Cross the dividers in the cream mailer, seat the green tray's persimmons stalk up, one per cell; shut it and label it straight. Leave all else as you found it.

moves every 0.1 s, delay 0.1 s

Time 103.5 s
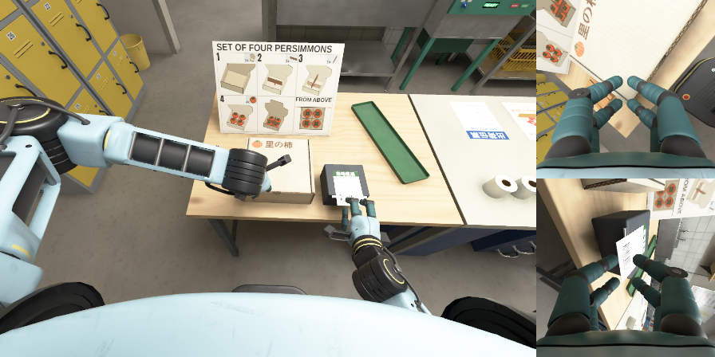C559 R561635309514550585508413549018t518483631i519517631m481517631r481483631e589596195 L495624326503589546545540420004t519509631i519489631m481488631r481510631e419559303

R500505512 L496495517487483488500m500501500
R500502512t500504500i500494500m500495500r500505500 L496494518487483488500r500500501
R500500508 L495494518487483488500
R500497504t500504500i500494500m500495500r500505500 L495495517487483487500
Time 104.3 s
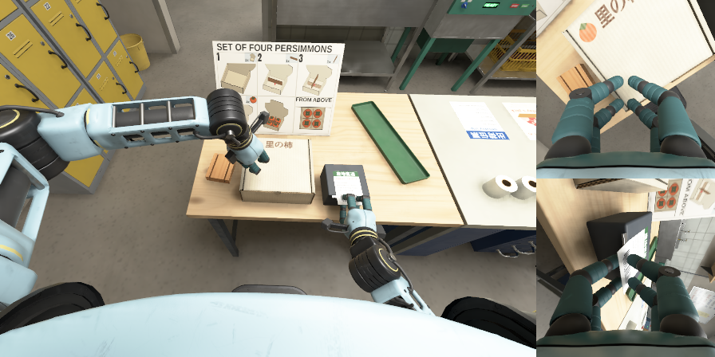C559 R561635314514550585508414550002t519490631i519508631m481509631r481491631e590600201 L492620338516597519580498440004t519510631i519490631m481490631r481510631e412561300

R500468515t500505500e506508518 L495495517486483488500
R500465519t500501499i500496498m500496498r500503498e504512525 L495495517487483488500
R500460525t500504498i500490495m500490495r500507496e502516533 L496496517487483488500
R494459528t500504497i500489494m500490494r500508495e497521541 L496496517487482488500
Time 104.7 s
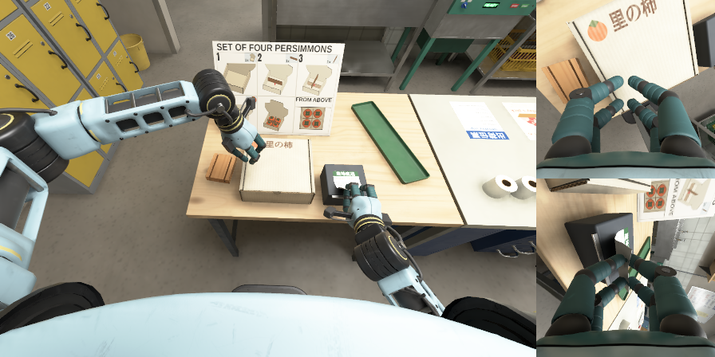C559 R561626319514550585508414550000t519492631i519507632m481508632r481494632e592602205 L491619343526596509588481456004t519510631i519490631m481490631r481510631e412562299

R478464525499500499500i500491496m500492496r500508496e482526545 L495496517487482488500
R461473518i500492497e467528544 L495495517487483488500
R446484508498500498500i500493497e457525537 L494495517487483488500
R439492504498500498500 L495496515488485489500
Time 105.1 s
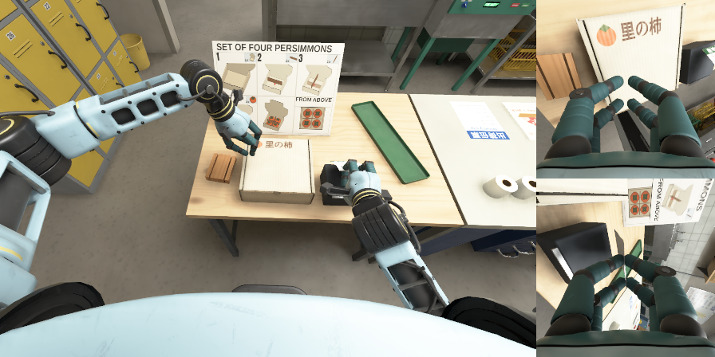C559 R556615327515551585508414550000t519492630i519504631m481506631r481494631e587610218 L490618348537593501591464478004t519510631i519490631m481490631r481510631e411564298

R437496510498500498500 L497497510492489492500
R437498519498499498500
R437498527497499498500
R438498529497499498500 L500499499
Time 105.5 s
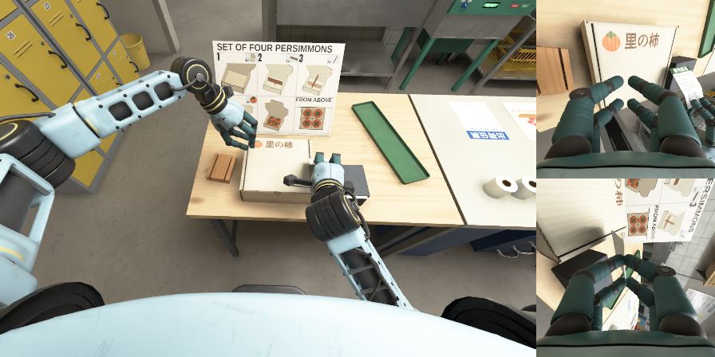C559 R537613330517553583506415552000t519492630i519504631m481506631r481494631e571616230 L489617353547588497588453495004t519510631i519490631m481490631r481510631e412565298

R443497527498499498500
R451498523498499499500
R462498518e473493528
R474499512499499500500e486494525
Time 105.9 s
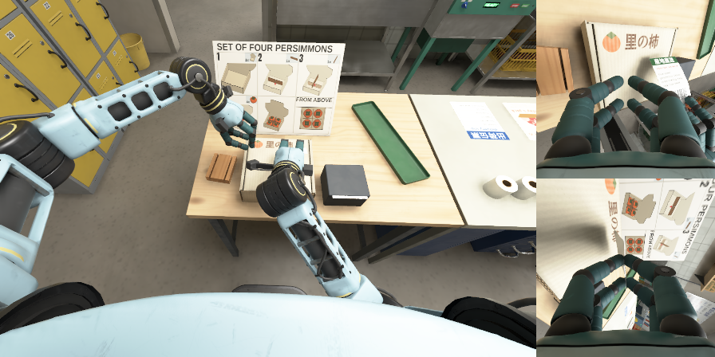C559 R518612339518555582503417555000t519492630i519504631m481506631r481494631e554616243 L489617352547588498588453496004t519510631i519490631m481490631r481510631e412565297

R486500507
hold
hold
hold
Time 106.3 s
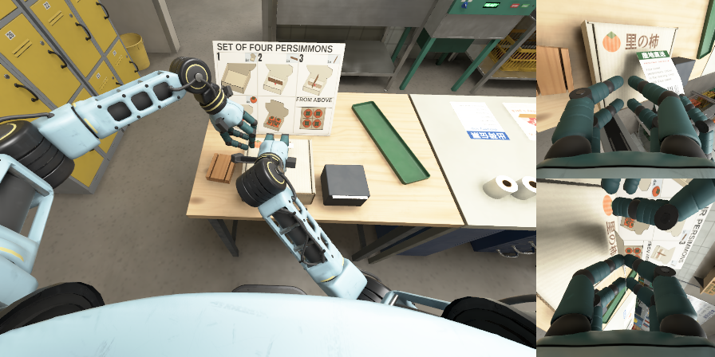C559 R511612343518555581503417556000t519492630i519504631m481506631r481494631e550614249 L489617352547588498588453496004t519510631i519490631m481490631r481510631e412565297

hold
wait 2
R502500499 L502500499
hold
hold
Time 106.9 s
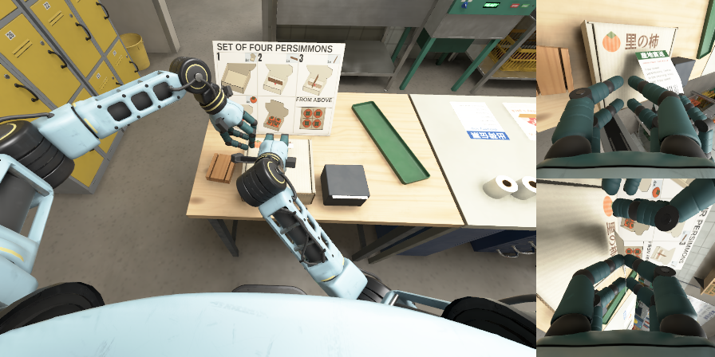C559 R511613343518555581503417556000t519492630i519504631m481506631r481494631e550614249 L489617352547588498588453496004t519510631i519490631m481490631r481510631e412565297

hold
R501512496496500503500
R500523494493501506500
R500528491493501507500
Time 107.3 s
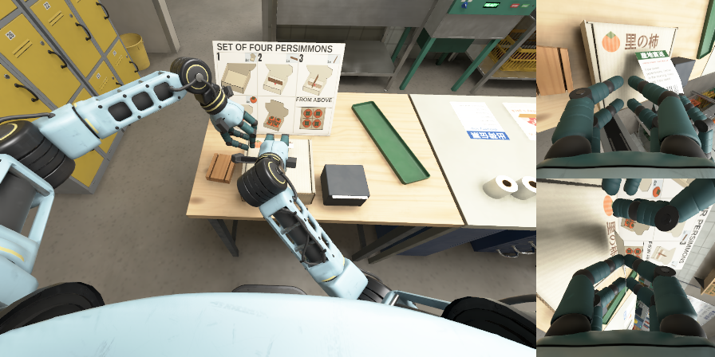C559 R511613343517556581503417556000t519492630i519504631m481506631r481494631e550614248 L489617352547588498588453496004t519510631i519490631m481490631r481510631e412565297

R500526489495501506500 L503500499
R500522488 L513507498
R501521486498500502500 L525515497
R501519486 L535521497500499500500
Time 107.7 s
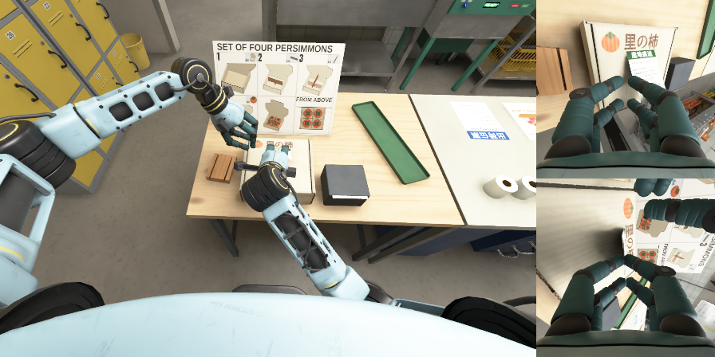C559 R511623339514562577509422562000t519492630i519504631m481506631r481494631e552615243 L491618352547588497588453496004t519510631i519490631m481490631r481510631e414566299

R501519486 L540522497
R500518486 L540520497
R500518486 L538518497
R500513489 L534516497
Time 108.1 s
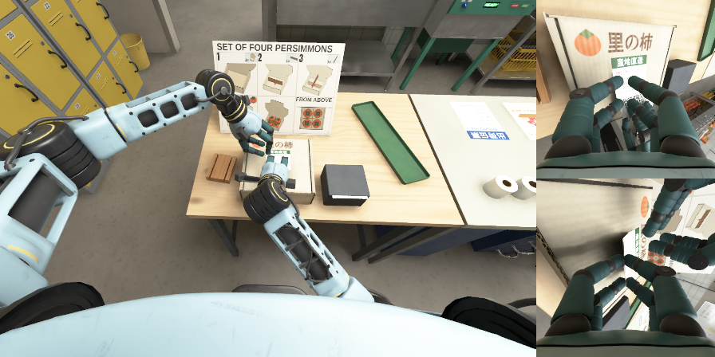C559 R510629336514563576509422562000t519492630i519504631m481506631r481494631e553616240 L502624352547588497588453496004t519510631i519490631m481490631r481510631e421569301

L529515497
L520514497
L511514498
L505514498
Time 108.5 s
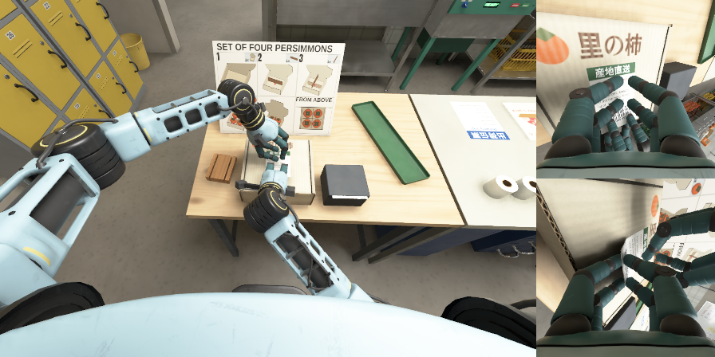C559 R510632333514563576510422562000t519492630i519504631m481506631r481494631e554616237 L512630351547588497588453496004t519510631i519490631m481490631r481510631e430572302

L502514499
L501510498
hold
hold
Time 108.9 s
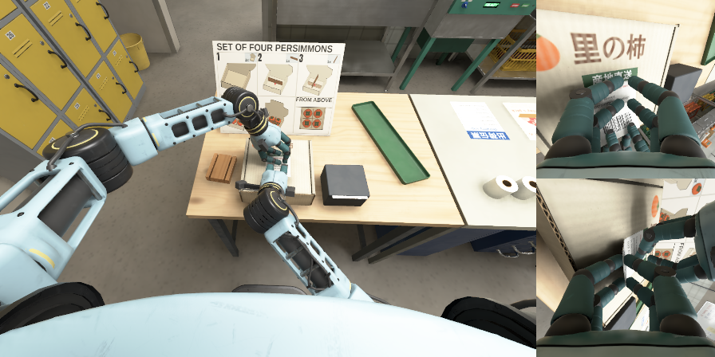C559 R510632333514563576510422562000t519492630i519504631m481506631r481494631e554616237 L513634351547588498588453496004t519510631i519490631m481491630r481510631e431573302

hold
L501504499m500497502
Rt500503499i500494497m500494497r500505498 L501506498i500497502m500496502
Rt500501499i500498499m500498499r500502499 L501507497
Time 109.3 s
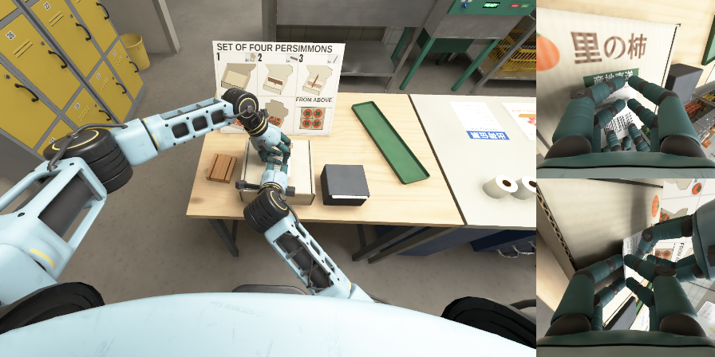C559 R510632333514563576510423563000t519492630i519504631m481506631r481494631e554616238 L513635351547588498588453496002t519510631i519492630m481493630r481510631e431573302

Rt500499500i500501500m500501500r500499500 L501508496m500494503
Rt500497500i500504500m500504500r500497500 L501508496i500494503m500493503
Rt500495500i500506500m500506500r500495500 Li500492503m500492503
Rt500493500i500509500m500507500r500493499 Li500491504m500491504
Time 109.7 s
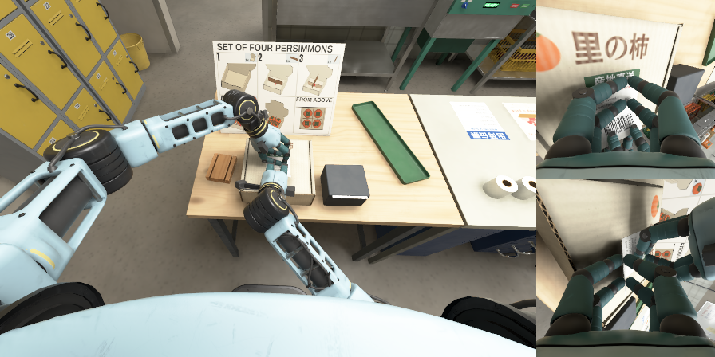C559 R511632333514563576509423563001t519489631i519506631m481508631r481491631e555616238 L513636351547588499588453496000t519510631i519495629m481495629r481510632e431574302

Rt500493500i500508500m500506500r500492499 Li500490504m500489504
R500498495t500492500i500508500m500506500r500491499 Li500488505m500488505
R500497490t500493500m500505500r500493499 Li500487505m500487505
R500497486 Li500486505m500486505
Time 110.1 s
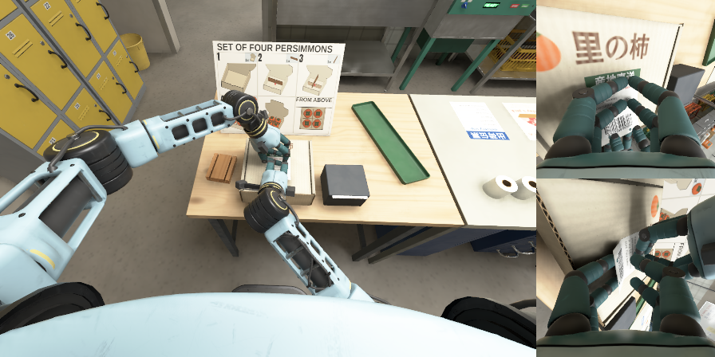C559 R511632333514563576509422562017t519481631i519515631m481515631r481482631e555616238 L513636351547588498588453496000t519511631i519495629m481495629r481510632e431574302

R500497484 Li500485505m500485505
R499497483t500502499i500496499m500496499r500504499 Li500484506
R500496482t500507498i500491497m500491497r500510497 Li500483506m500484506
R501493477e507500489 Li500481506m500483506
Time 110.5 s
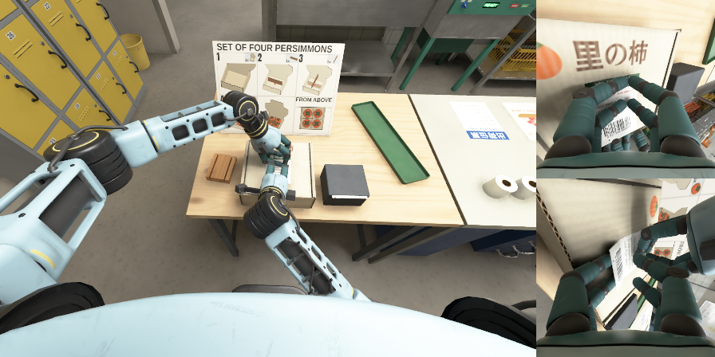C559 R511632330514563577509422562023t519478631i519517631m481517631r481479631e555616235 L513636351548588498588452496000t519511631i519495629m481494629r481510632e431574302

R503491473m500493498 Li500480506m500482506
R503492477t500504499i500497500r500506498 Li500479506m500481506
R503496486t500501501i500500501m500500501r500502500 Li500479506
R501498494t500498501i500509503m500509503r500495502 Li500479506m500480505
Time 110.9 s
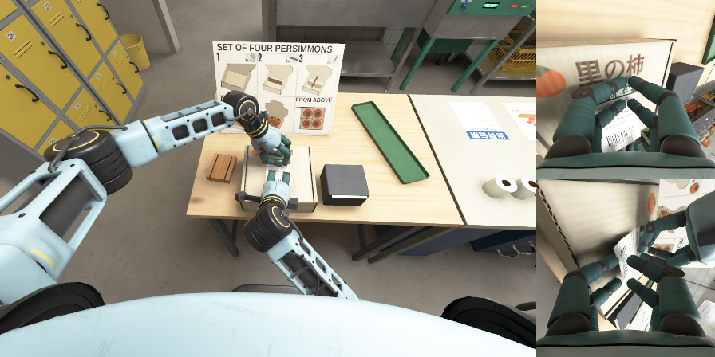C559 R511630324513563577509422562009t519484630i519509628m481509628r481487629e558616232 L513635351548588498588452496001t519511631i519493630m481493630r481510632e431574303

Rt500497501r500494502
Rt500497501m500508502 Li500479506m500480505
Li500478506m500480505
Rt500498500 Lm500479505
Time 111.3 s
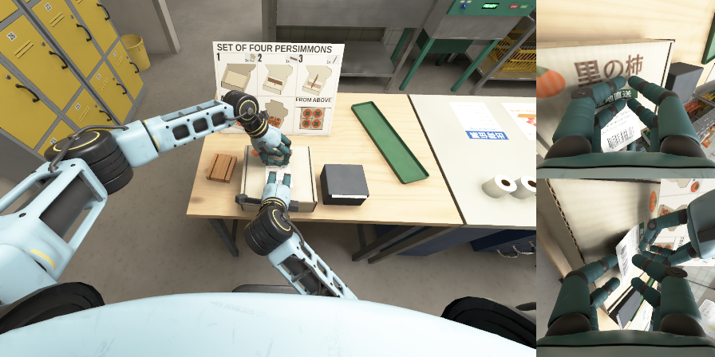C559 R511630323514563576509422562018t519482631i519516631m481516631r481483631e558616232 L513635351548588498588452496002t519511631i519493630m481492630r481510632e431574303

Rt500499500 L499510501i500477506
Rt500501499 L499512502m500479505
R500501499 Li500477506m500478505
R500501497 Li500476506
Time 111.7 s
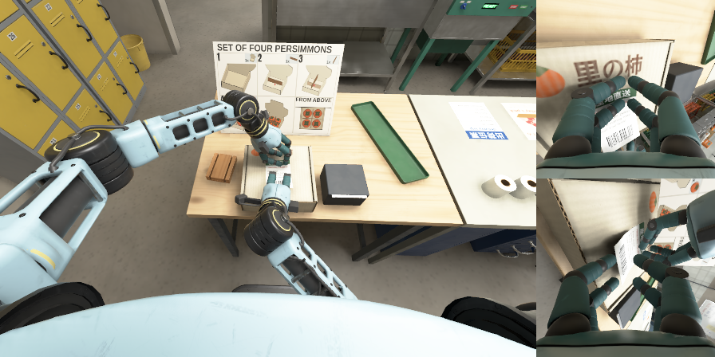C559 R511630323514563576509422562020t519481631i519518631m481518631r481482631e558616232 L514635352548588499588452496002t519511631i519492630m481492630r481510632e431574303

R501501496
R501501495 Li500475506m500477505
R500501495
R500501495 Li500474505m500476505
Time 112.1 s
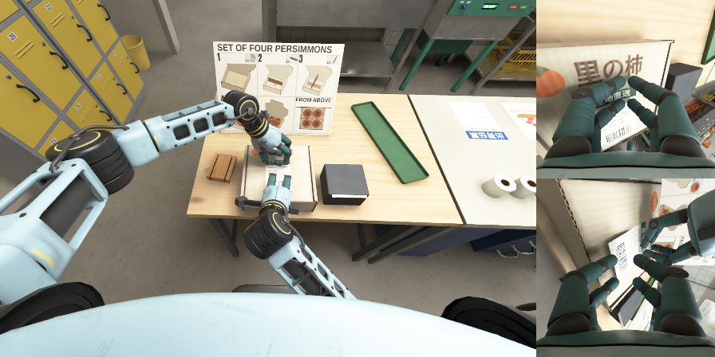C559 R512630321514563576509422562019t519482631i519518631m481518631r481482631e559616231 L514635352548588499588452496002t519511631i519492630m481492630r481510632e431574304

R500501497
Li500473506
L498512502i500473506m500475506
hold
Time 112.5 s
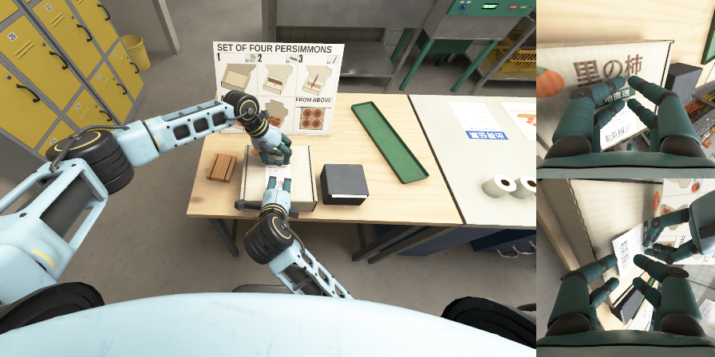C559 R511630320514563576510422562019t519482631i519518631m481518631r481482631e559616230 L514635352548588499588452496003t519511631i519492630m481491630r481510632e431574304

Li500472506
Lm500475506
Lm500474506
Li500471506
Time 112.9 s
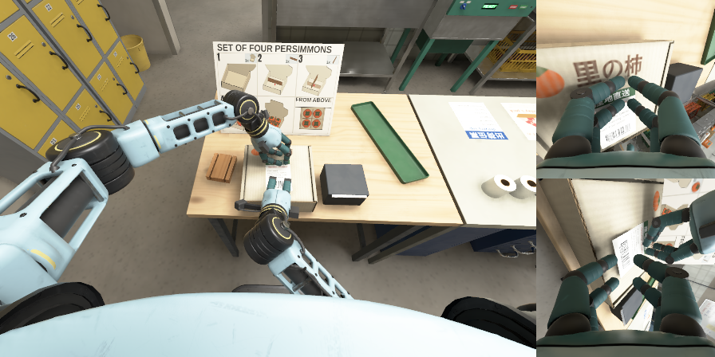C559 R511630320514563576510422562019t519482631i519518631m481518631r481482631e559616230 L513635352548588499588452496003t519511631i519492630m481491630r481510632e431574304

R499501503
R499502505
Li500470506m500473506
hold
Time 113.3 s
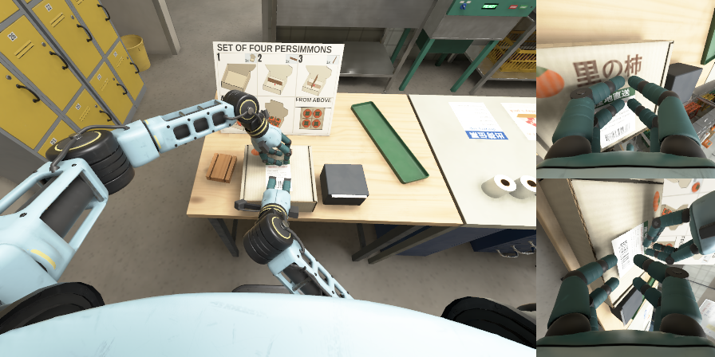C559 R511630320514563576510422562019t519482631i519518631m481518631r481482631e559616230 L514635352548588499588452496003t519511631i519491630m481491630r481510632e431574304

hold
Li500470506m500473506
Li500469506
R501500502 Lm500473506
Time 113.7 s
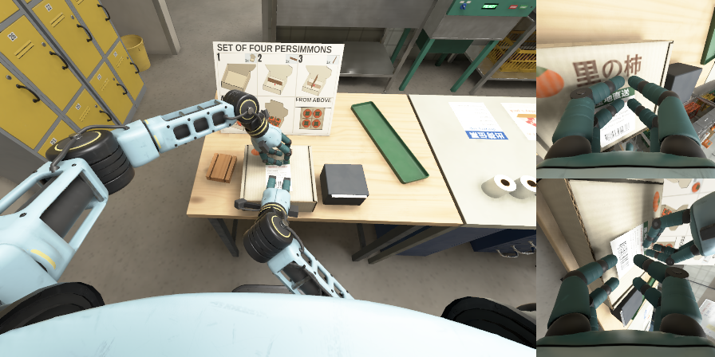C559 R511630320514563576510422562019t519482631i519518631m481518631r481482631e559616230 L514635352548588499588452496003t519511631i519491631m481491631r481510632e431574304

R511497501 L497505501m500473506
R526492499 L497497501
R542487499498500502500 L497490495
R553482500497500505500t500496500i500504500m500504500r500496500 L496486488
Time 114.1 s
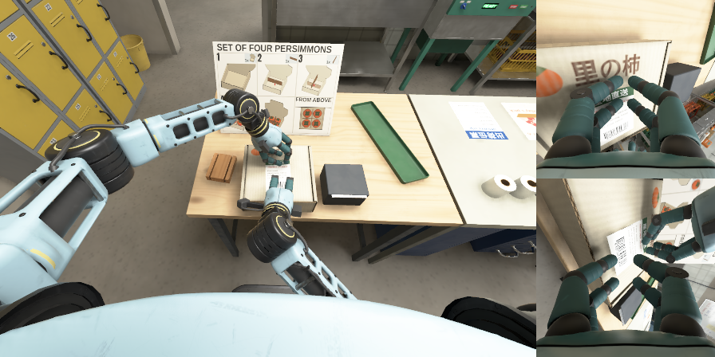C559 R514629320513563576510422562020t519482631i519518631m481518631r481482631e560616229 L514634352548588499588452496007t519511631i519487633m481487633r481510632e431574303

R553480504494501509500t500484500i500516500m500516500r500484500 L497488476499499501500i500479502m500482502
R548479508491502514500t500481500i500520500m500519500r500480500 L498491466i500488500m500492500
R540480511489502517500t500485500m500516500e508501511 L499493459500499500500i500497500m500507499
R534482513488501518500 L499495457500499500500i500515498m500520496
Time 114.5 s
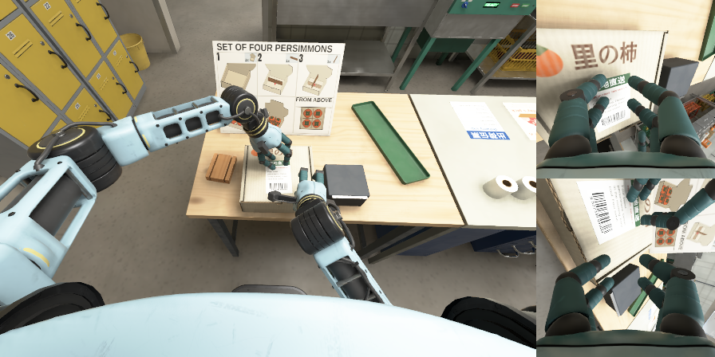C559 R532622320506570571519429568050t519466631i519532632m481532631r481468631e570615225 L513630344547588499588453497030t519511631i519464636m481466636r481510632e424572301

R530483514488501518500 L499499462i500523496m500521495
R529484515488501518500 L499504469499499500500i500522496m500516496
R528484515488501519500 L499510480i500514496
R528485515487501519500 L500514488i500507498
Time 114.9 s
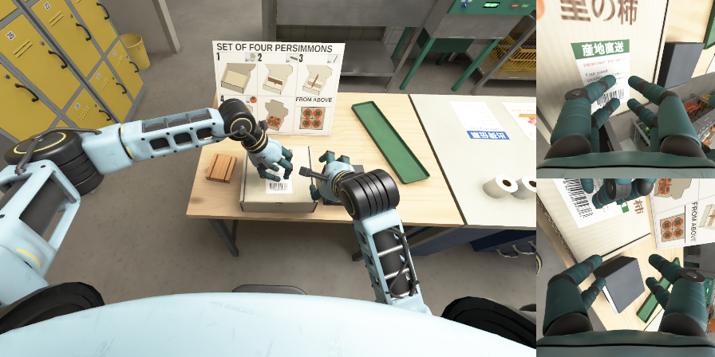C559 R542617325491579561533445577060t519462631i519538631m481538631r481462631e569616234 L513629332547588500588453498009t519511631i519485633m481487632r481510632e419572299

R528485514487501519500 L500517495m500502499
R528485514487501519500 L500517497i500502499
R527485514488501518500e502494542 L500513498
R527485515488502519500e512491541
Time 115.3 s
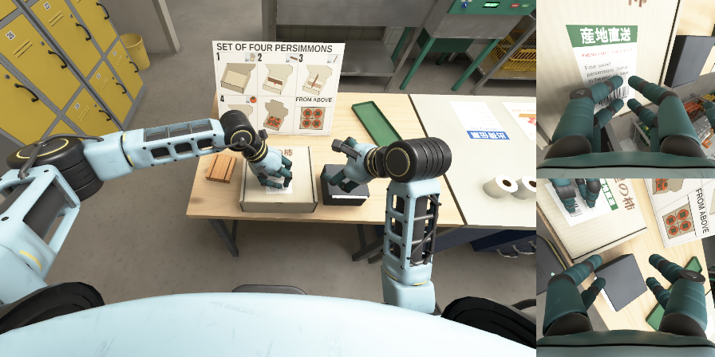C559 R550613329476583550542463583060t519462631i519538631m481538631r481462631e566616243 L513634330547588499588453499005t519511631i519489632m481490631r481510632e419574298

R528485515488502518500e521489539
R529485515488502519500e526487536 L500502499m500498501
R527486513489501517500e527486531 L500492499i500496502
R524487512490501516500e527486525 L498479499501501500500t500503500i500492503m500493502r500503500
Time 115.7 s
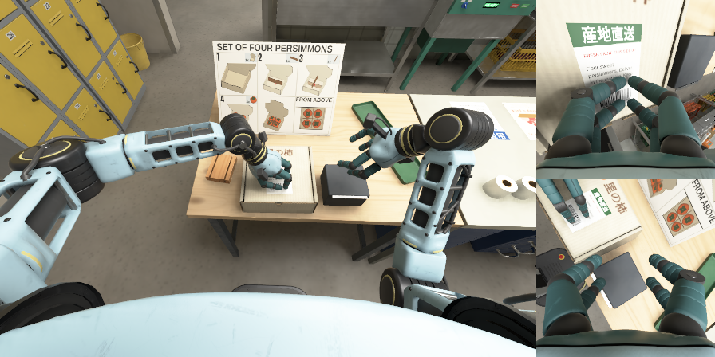C559 R560608335457582538550487586060t519462631i519538631m481538631r481462631e574612258 L513635330547588499588453498001t519511631i519493630m481492630r481510632e419575298

R516491508493501511500e520489516 L489470501504504500500t500515500i500479502m500481501r500515500
R509494503 L478469502509509501500t500524500i500472500m500472500r500527500
L469473503513513501500t500523499r500524499
L463478503516516501500t500514499r500516499
